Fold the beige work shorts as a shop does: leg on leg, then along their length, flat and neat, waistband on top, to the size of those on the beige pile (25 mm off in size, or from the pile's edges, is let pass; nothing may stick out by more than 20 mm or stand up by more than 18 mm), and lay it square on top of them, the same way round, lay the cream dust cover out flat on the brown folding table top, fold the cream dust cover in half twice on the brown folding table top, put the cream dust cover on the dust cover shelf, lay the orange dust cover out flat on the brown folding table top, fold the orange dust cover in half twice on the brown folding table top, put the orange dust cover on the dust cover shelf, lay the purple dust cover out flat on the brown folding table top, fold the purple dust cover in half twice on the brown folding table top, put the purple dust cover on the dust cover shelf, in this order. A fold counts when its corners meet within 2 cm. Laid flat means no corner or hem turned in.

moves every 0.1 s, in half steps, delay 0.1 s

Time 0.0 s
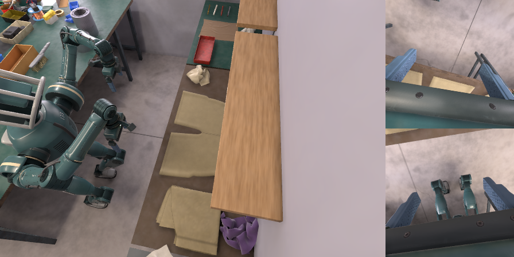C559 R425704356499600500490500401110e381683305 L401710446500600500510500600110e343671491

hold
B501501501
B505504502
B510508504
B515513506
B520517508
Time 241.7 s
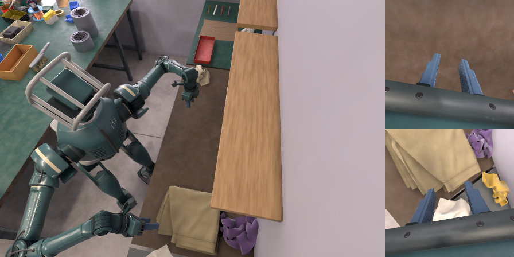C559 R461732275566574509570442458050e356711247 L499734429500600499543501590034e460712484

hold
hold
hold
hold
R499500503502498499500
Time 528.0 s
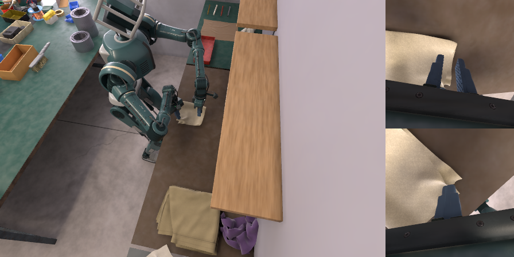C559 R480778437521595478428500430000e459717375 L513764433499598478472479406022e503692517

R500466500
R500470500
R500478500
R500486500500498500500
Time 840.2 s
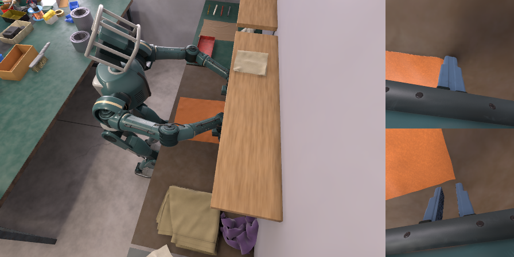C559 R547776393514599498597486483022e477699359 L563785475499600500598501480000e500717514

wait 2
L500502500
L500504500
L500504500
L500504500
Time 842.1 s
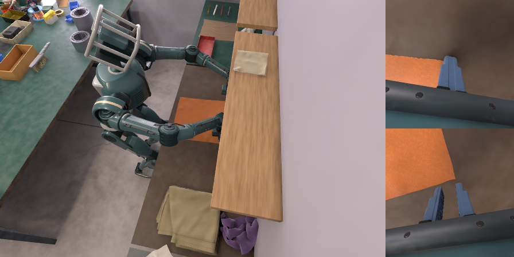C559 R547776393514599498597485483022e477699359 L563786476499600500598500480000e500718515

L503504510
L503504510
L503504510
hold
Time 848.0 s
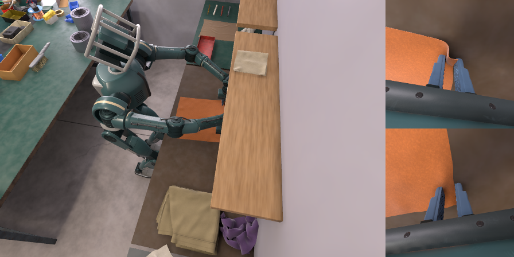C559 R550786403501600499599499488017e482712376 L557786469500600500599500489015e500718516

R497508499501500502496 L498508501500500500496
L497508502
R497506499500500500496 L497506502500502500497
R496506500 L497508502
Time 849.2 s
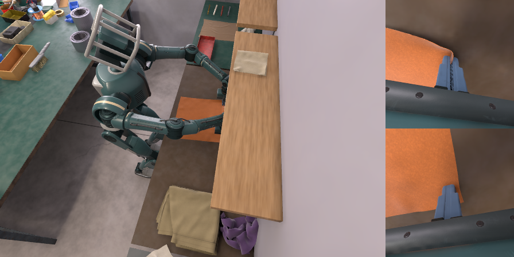C559 R548786403501600499599499488000e481711374 L555786469500600500599500489002e499718518

L494508501501500502506
R493506500
hold
R496508500
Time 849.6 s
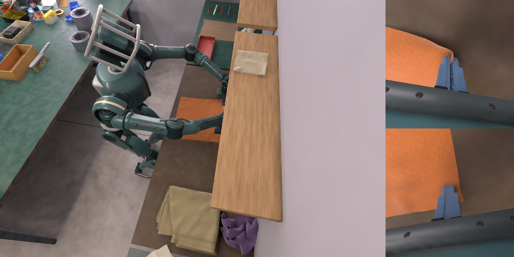C559 R547786403501600499599499488000e481710373 L555786469500600500599500489003e499718519

L495508503
hold
L497508502
hold
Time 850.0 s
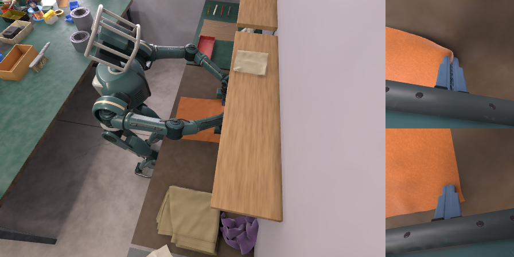C559 R547786403501600499599499488000e481710373 L555786469500600500599500489003e499718519

hold
R498502501
R497504499
R497500499501498502500
R497498499
R498496501
hold
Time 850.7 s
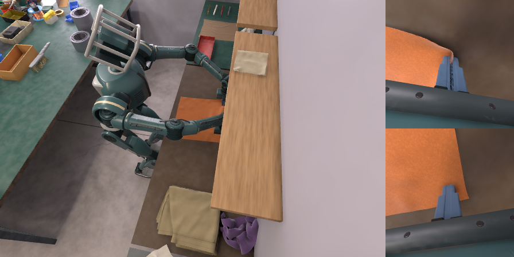C559 R547785403500600500599500488000e481710373 L555786469500600500599500489003e499718519

R500498500
hold
hold
hold
R504498500499500503538
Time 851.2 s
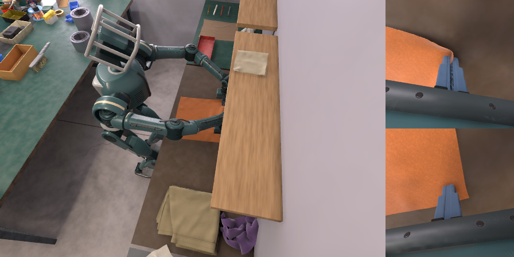C559 R547785403500600500599500488000e481710373 L555786469500600500599500489003e499718519

R507496500
R510494501501500502500
R512492500501500502500
R513492502
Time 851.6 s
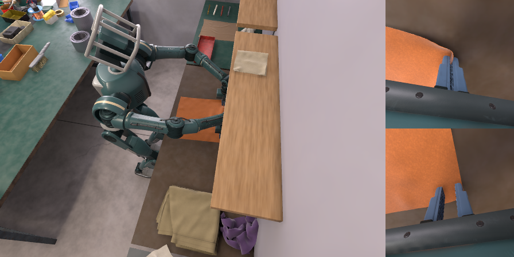C559 R549783403498600500599502488029e482711376 L555786469500600500599500489003e499718519

R511492503499500503500
R509494499
R506496499
R503498498
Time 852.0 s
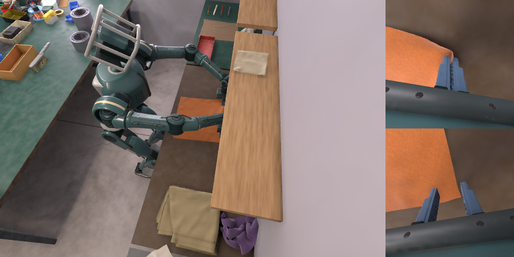C559 R551782403497600500599503488038e482712381 L555786469500600500599500489003e499718519

hold
hold
R501504502
R503506501
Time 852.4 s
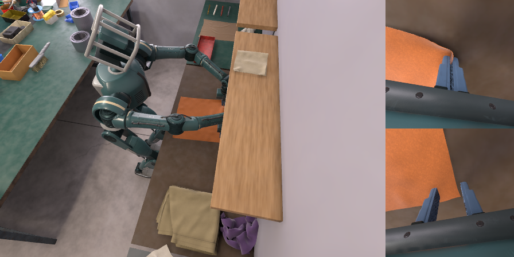C559 R551782403497600499599503488038e482712381 L555786469500600500599500489003e499718519

R503510501
R501512502
R501512502502500499500
R503508501
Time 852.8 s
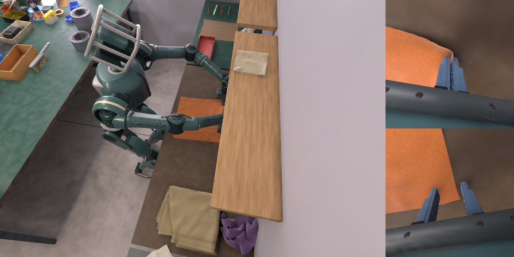C559 R551784404498600500599502489038e482713382 L555786469500600500599500489003e499718519

R502506499
R501506502
hold
hold
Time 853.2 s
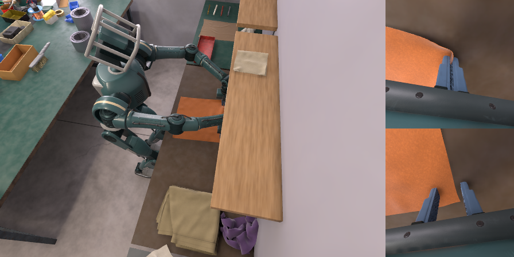C559 R551785404498600500599502489038e482714383 L555786469500600500599500489003e499718519

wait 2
R500504500
R500506500
R500506500
R500506500
R500508500
hold
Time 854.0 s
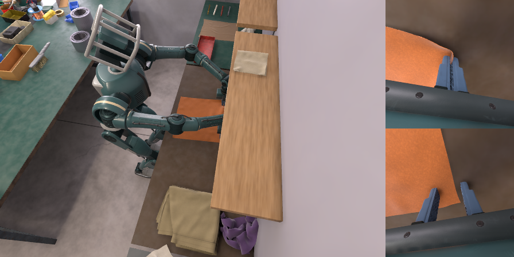C559 R551786404498600500599502488038e482715383 L555786469500600500599500489003e499718519

hold
R500508500500500500497
hold
R498506501500500500497
R498506501500500500497
R497506499
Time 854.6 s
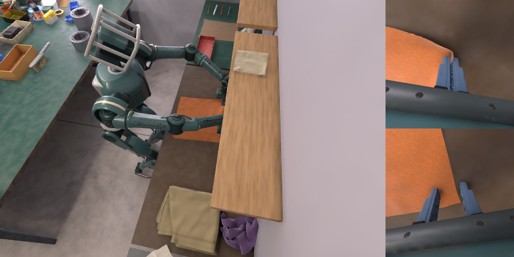C559 R551786404498600500599502488033e482714382 L555786469500600500599500489003e499718519

R497506499500500500497
hold
R498506501500500500497
hold
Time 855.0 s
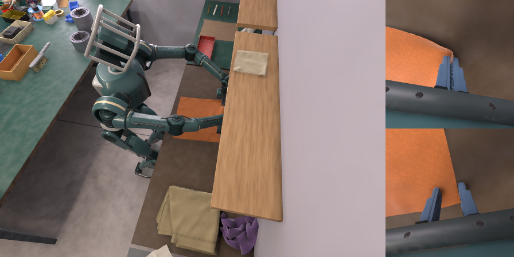C559 R550786404498600500599502489028e482714381 L555786469500600500599500489003e499718519

R498506501500500500497
hold
R497506499500500500497
hold
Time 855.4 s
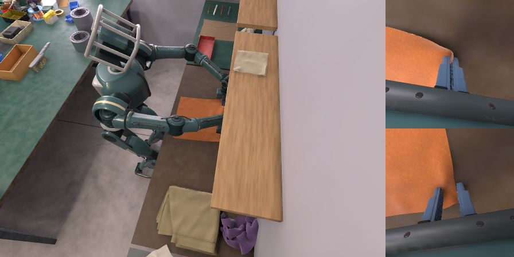C559 R550786404498600500599502489023e482714380 L555786469500600500599500489003e499718519

R497506499500500500497
hold
R497508499500500500497
hold
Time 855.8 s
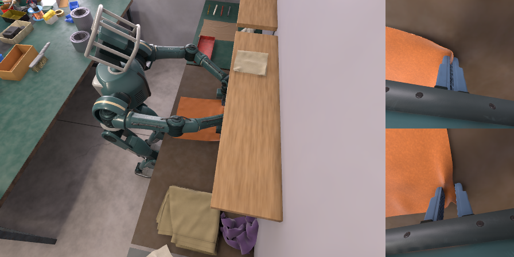C559 R549786404498600500599502489018e482713379 L555786469500600500599500489003e499718519

R497506499500500500497
hold
R497506499500500500497
hold
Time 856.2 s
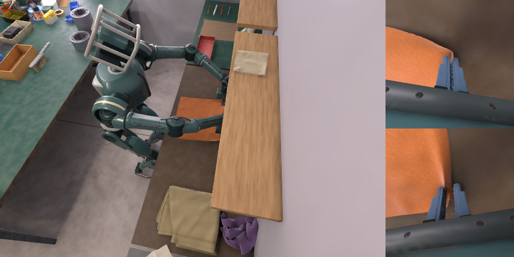C559 R549786404498600500599502489013e482713378 L555786469500600500599500489003e499718519

R497508499500502500497
R496508498
R496506498500500500497
hold
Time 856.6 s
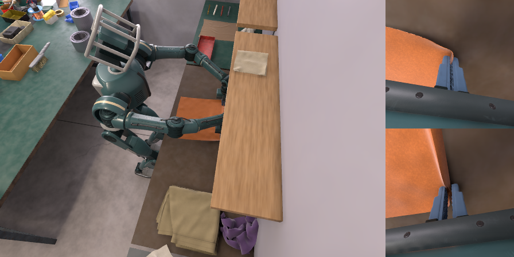C559 R548786404498600500599502488006e482712376 L555786469500600500599500489003e499718519

R499508498500500500497
R497508499
hold
R496508498
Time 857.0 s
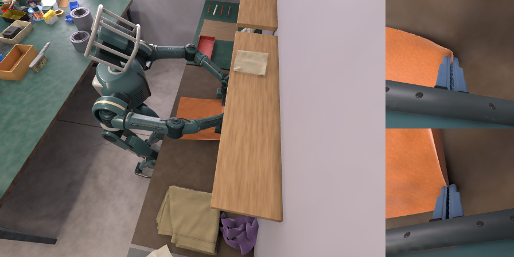C559 R548786404498600500599502488002e482712376 L555786469500600500599500489003e499718519

hold
R497506499498500501506
hold
hold
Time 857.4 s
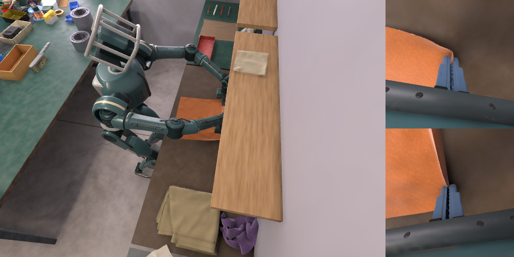C559 R547786404499600500599501488002e482712376 L555786469500600500599500489003e499718519

R497506499501500502500
hold
hold
R495500499498500497500 L494500501501500497500
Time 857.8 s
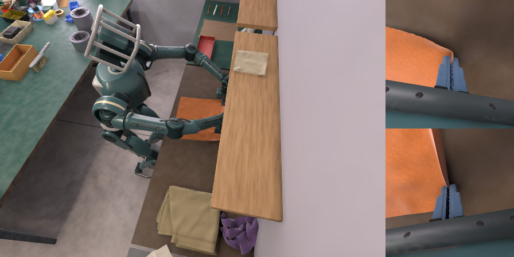C559 R547786404499600500599501488002e481712375 L555786469500600500599500489003e499718519

R487492498498500492500 L488490503499500494500
R480480498497500488500 L480478502499500491500
R475468501498500485500 L473468502499500487500
R470466501497500483500 L469466502498500485500
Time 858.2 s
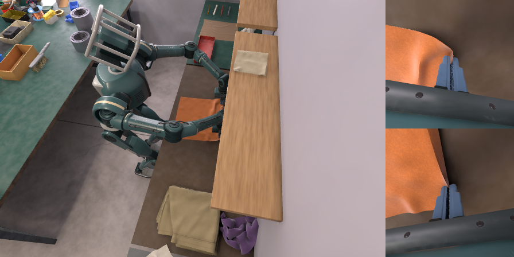C559 R543781404509600498599491488002e479706365 L550781469509600499599491489003e498716526

R469468502497500483500 L470468504498500485500
R467470503497500488500 L470468504497500488500
R467470503498500489500e484462472 L468470505498500489500
R467470503498500489500 L467470503498500489500
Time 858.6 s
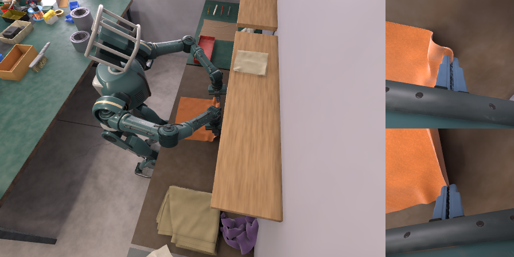C559 R536775405519598497598481488002e475697356 L544774470518598498598482489003e494713535

R467470503499500491500 L467470503499500491500
R466470501499500494500 L467470503500500493500
R466470501499500494500 L467470503500500493500
R466470501499500494500 L467470503499500494500
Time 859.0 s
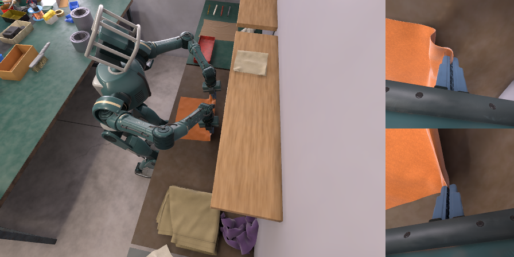C559 R529768405525597496596475489002e471691351 L536768470525597498596475489003e492710540

R464470502499500494500 L467470503499500494500
R465470504 L465472504e491482517
R465470504 L464472505e494478513
R464472502500500504500 L464472505500500504500
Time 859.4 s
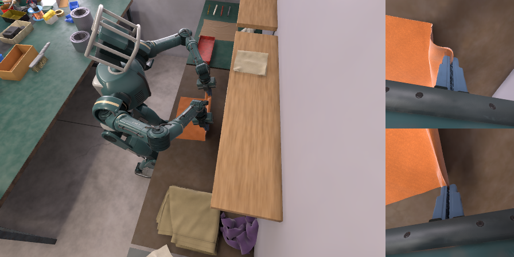C559 R521761406528596496595472489002e467686347 L529761471528596497595472489003e490707544

R462472501e485478490 L465472504
R466474501500500504500e486478492 L469472502500500504500
R470478501500500504500e489486493 L471476503502500503500
R479484500500500504500e491488496 L479484503502500503500
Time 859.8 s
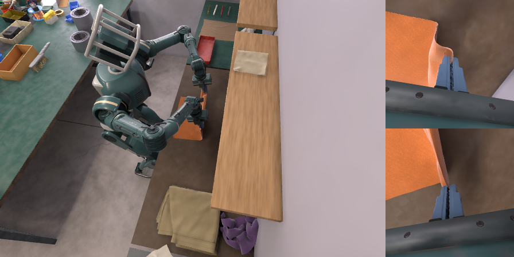C559 R514756406525597496596475489002e464682345 L521755471525597497596475489003e488704546

R487488501e495492499 L487490501
R494494501 L493494500
L498498501501500502500
hold
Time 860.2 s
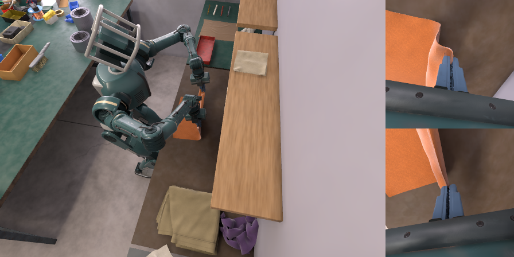C559 R512754406524597497596476489002e464681344 L519754471523597498597477489003e488703546

L500500500
hold
L500500500
hold
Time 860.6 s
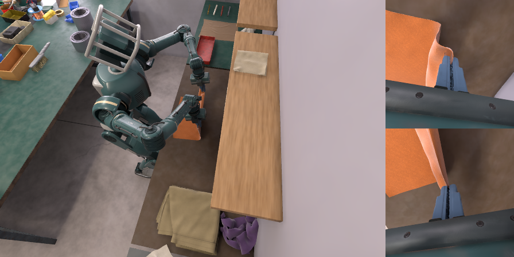C559 R512754406524597497596476489002e464681344 L519754471523597498597477489003e488703546

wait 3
R491500501 L491502501
R483502503 L482506501
R475506505501500502500 L473510502
R469512506 L466514501499500503500
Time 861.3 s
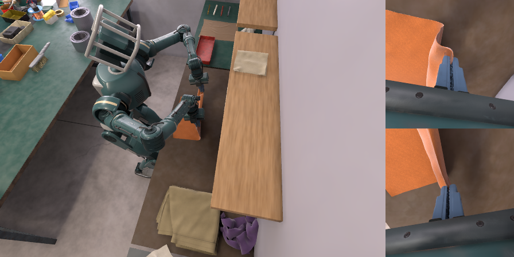C559 R509755407524597497596476489002e463681344 L516755471523597498597477489003e488704546

R465518504 L464518502
R465520504499500503500 L466522501
R468522505 L469524502501500502500
R470526504499500503500 L470524504
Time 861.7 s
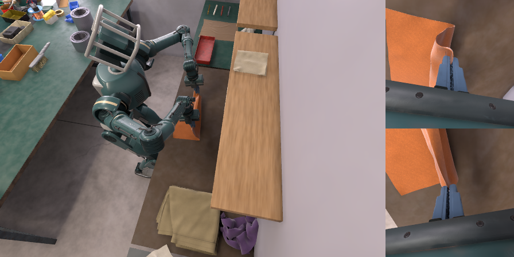C559 R501759408522597497597478489002e463682343 L509759472522598497597478489003e487706548

R473526502e502504499 L471524503499500503500
R476522502501500502500e501500502 L478522501
R483514503e500502500 L485516502
R489510502 L489512502
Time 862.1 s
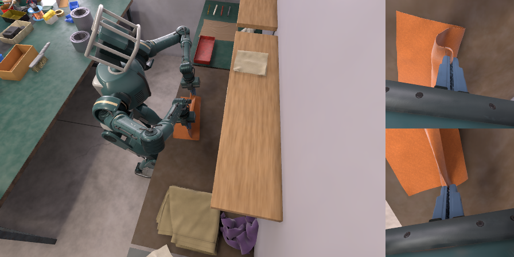C559 R496764408521598497597479488002e463683343 L504764472521598497597479489003e486708549

R496506500
L497502499
hold
hold
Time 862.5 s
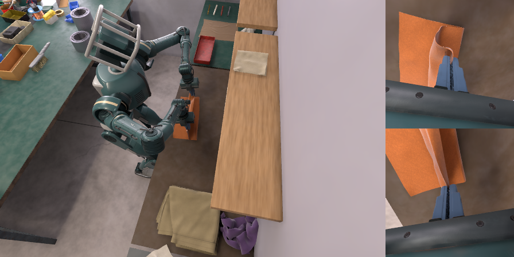C559 R496764408521598497597479488002e463683343 L503765472521598497597479489003e486709549

hold
hold
L502498499
hold
hold
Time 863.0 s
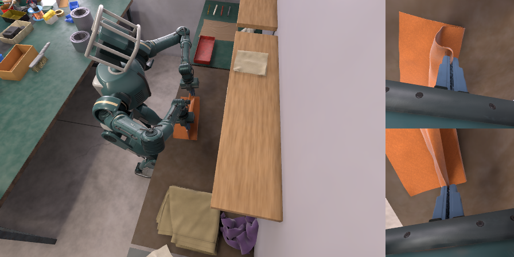C559 R496764408521598497597479488002e463683343 L503764472521598497597479489003e486709549

hold
R505492501 L507494500
R513484502 L515484503
R522476501 L524476505
R527472503499500498500 L531472505502500499500
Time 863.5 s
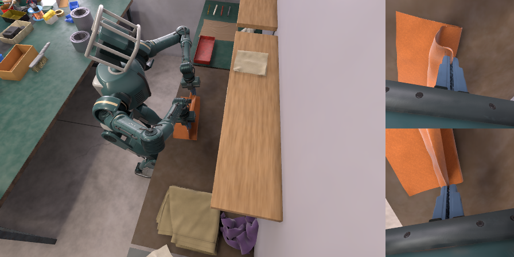C559 R499760408521598497597479488002e463682343 L507761473521598497597479489003e486707549

R533472502 L537470504
R538474501501500497500 L539472503
R542478497501500497500 L541478499501500497500
R544482496500500496500 L544484496
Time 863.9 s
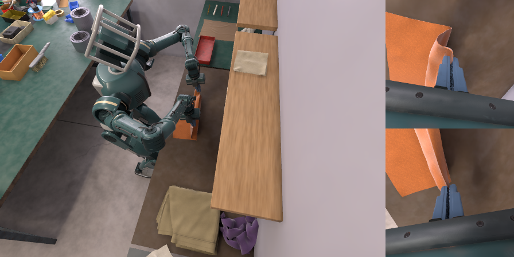C559 R508755409523597497597477488002e464681344 L515755473522598498597478489003e487705548

R545488495 L545490495500500496500e508488486
R547494494500500496500 L547496494
R544504493500500496500e510500513 L545504495500500496500
R543516494500500496500e512506514 L544514496499500494500
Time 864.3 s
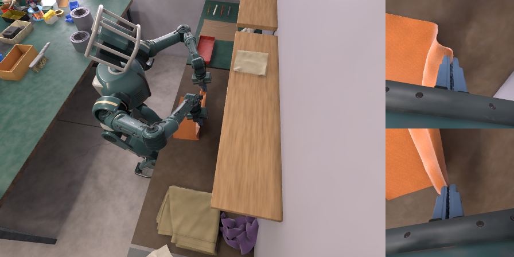C559 R516754408525597497596475488002e465681347 L524755472524597498596476489003e489704545

R541524495499500494500 L541524495499500494500
R537528497 L538528494
R532526495500500496500 L532526495500500496500
R528524496 L526522497
